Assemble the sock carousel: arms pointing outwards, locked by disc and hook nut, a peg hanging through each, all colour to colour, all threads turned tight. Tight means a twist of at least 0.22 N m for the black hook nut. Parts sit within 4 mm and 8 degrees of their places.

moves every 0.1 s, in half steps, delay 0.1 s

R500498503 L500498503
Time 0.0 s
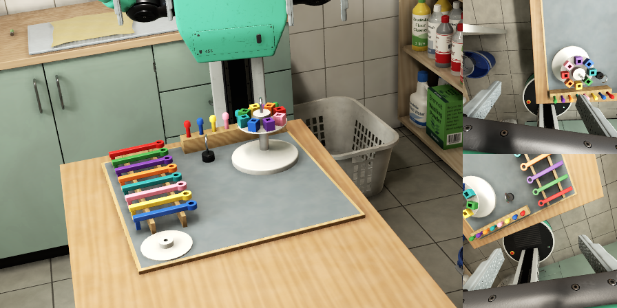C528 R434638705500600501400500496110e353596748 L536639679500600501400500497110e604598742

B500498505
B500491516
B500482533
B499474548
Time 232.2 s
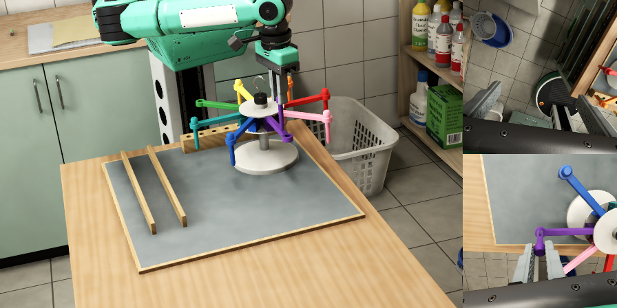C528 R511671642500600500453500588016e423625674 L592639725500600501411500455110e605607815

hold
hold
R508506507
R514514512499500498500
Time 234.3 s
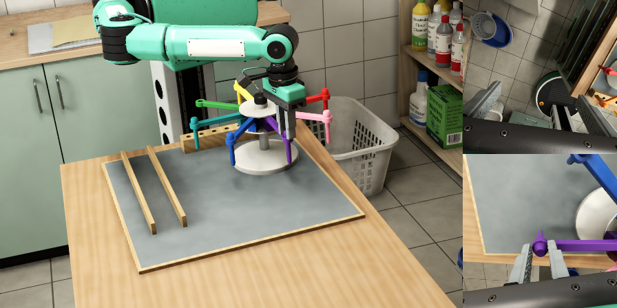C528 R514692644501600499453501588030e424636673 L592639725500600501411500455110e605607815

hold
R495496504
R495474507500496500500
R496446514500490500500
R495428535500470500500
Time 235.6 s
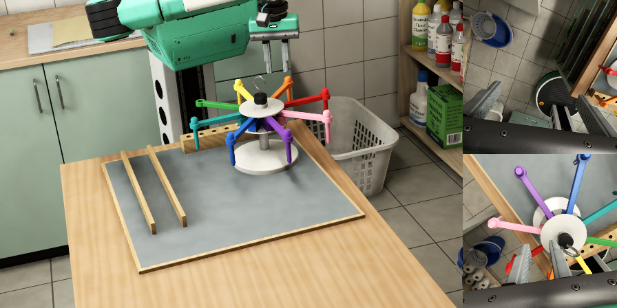C528 R511665677501600499400501501027e418623674 L592639726500600501411500455110e605607815

R490508606501400502500
R491530607501402502500e519522498
R490552606500404500500e524530498
R491570600500408500500
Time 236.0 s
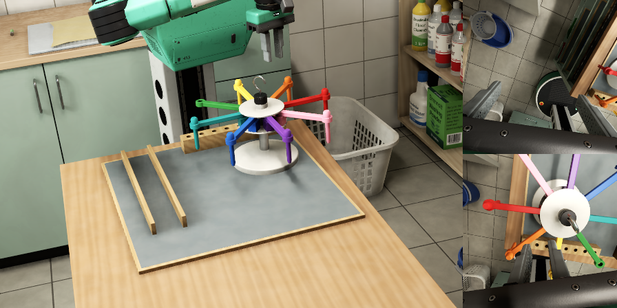C528 R509667699500600500425500434024e421625674 L592639725500600501411500455110e605607815

R490580593501412502500
R490586580501424502500
R493590565500440500500
R494592541500464500500
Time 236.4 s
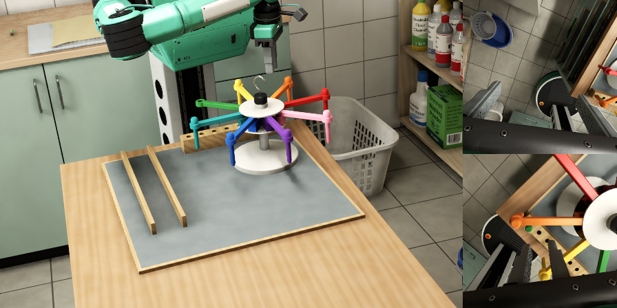C528 R507683718500600500479500402024e427635673 L592639725500600501410500455110e604607815

R497588518500484500500
R497568505
R496542501
R497520500
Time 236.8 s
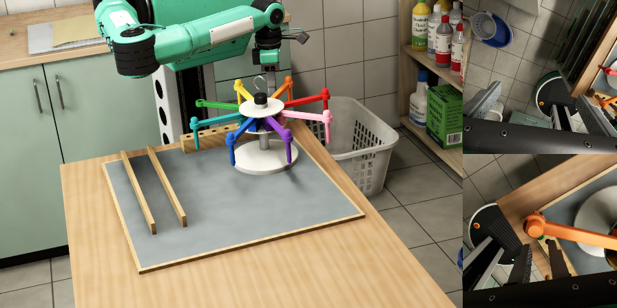C528 R507701724500600500497500400024e430646673 L592639725500600501411500455110e604607815

hold
hold
hold
R497514500
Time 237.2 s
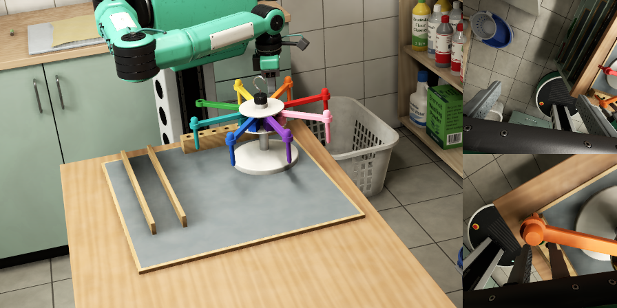C528 R507704724500600500496500400024e430648673 L592639726500600501410500455110e604607815

R497528500
R497530500
R499520498500500500497
hold
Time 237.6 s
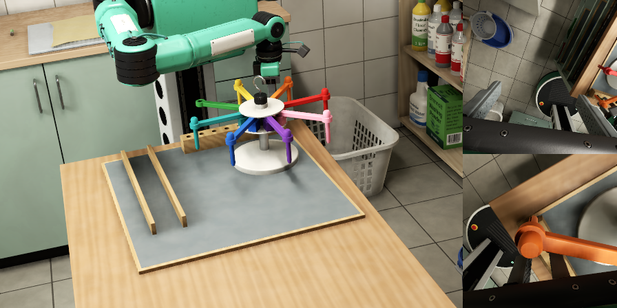C528 R507709723500600500496500400024e430650673 L592639725500600501411500455110e604607815

R498502501499500498479
hold
hold
hold
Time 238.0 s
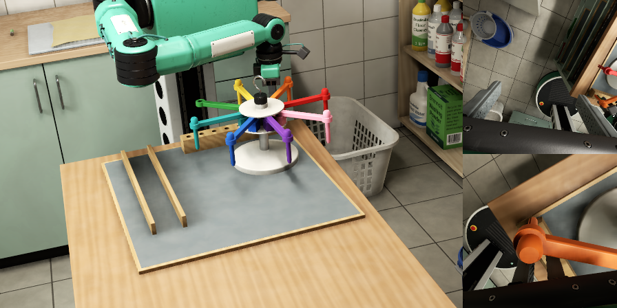C528 R507710723500600499496499400016e430651673 L592639726500600501410500455110e604607815

R497494500
R496472501
R496442501e497464500
R496410501e498444501
R490388500
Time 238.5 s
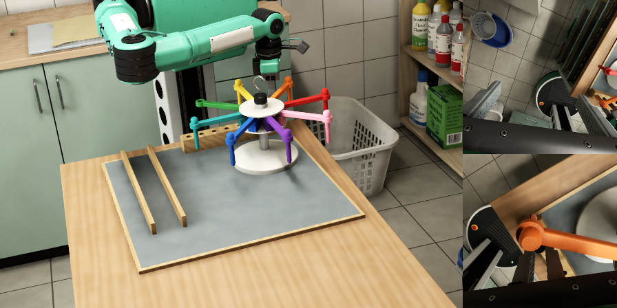C528 R507704723500600499496499400016e429647673 L592639725500600501411500455110e604607815

R473382496503502500500
R456388490503504500500
R432402480500506500500
R415418474500508500500
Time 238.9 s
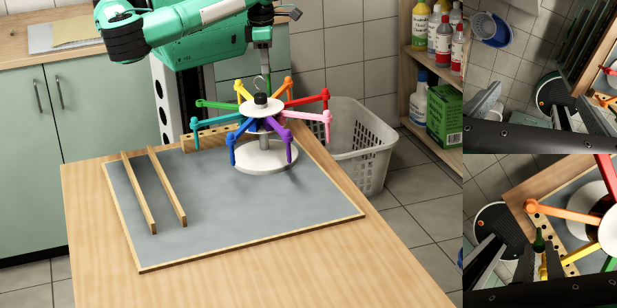C528 R502681722500600500495500400016e424635673 L592639726500600501411500455110e604607815

R398444469500510500500e397476493
R390470465501512502500e383492494
R384490465501512502500e378508501
R387498465500512503500e374514506
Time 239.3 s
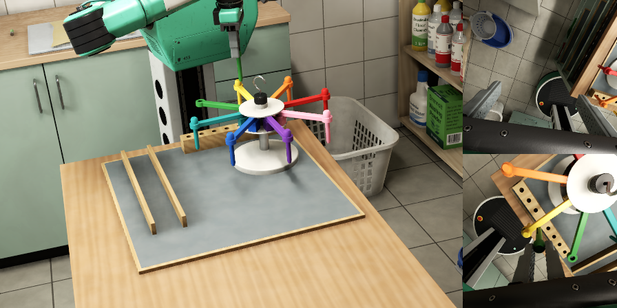C528 R483668716501600500488500401016e403629671 L592639725500600501410500455110e604607815

R405502471498510501500
R427506476500508500500
R455514485
R478520495501502502500
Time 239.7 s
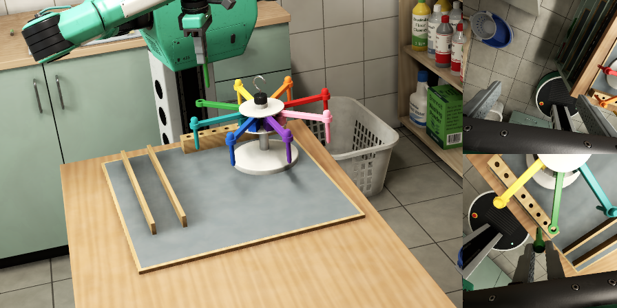C528 R463669709501600500481500402016e380632673 L591639725500600501411500455110e605607815

R493516501
R498506501498502501500
hold
hold
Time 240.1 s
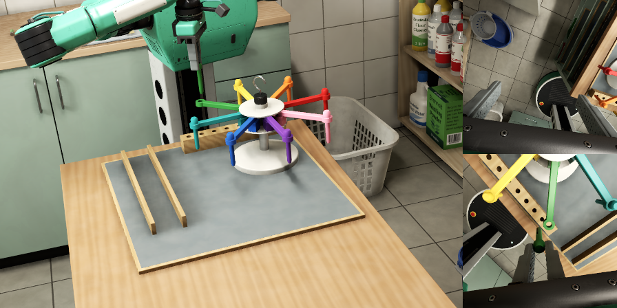C528 R460672708500600500479500402016e376634674 L592639725500600501411500455110e605607815

R494504487
R491508473499500498500
R491512473
R493514482497500500500
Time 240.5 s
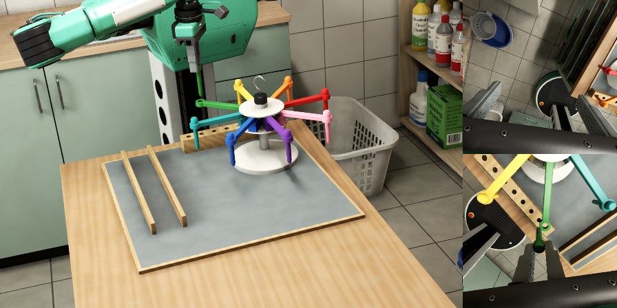C528 R460673705500600500479500402016e375635674 L592639725500600501410500455110e605607815

R497518493
R499520498
R498530501
R498542501e497516500
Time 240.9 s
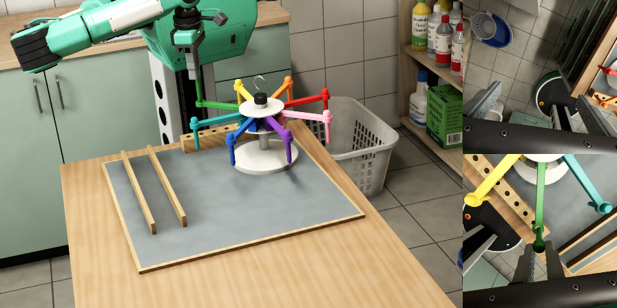C528 R459676703500600499479499402016e373638674 L592639725500600501411500455110e605607815

R499552498
R499552498
R497552500
R497550500
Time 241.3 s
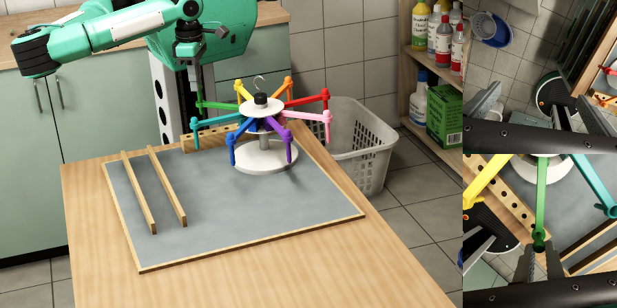C528 R459685703500600499479499402016e372642674 L592639726500600501411500455110e604607815

R498542501
R498528501
R498516501
hold
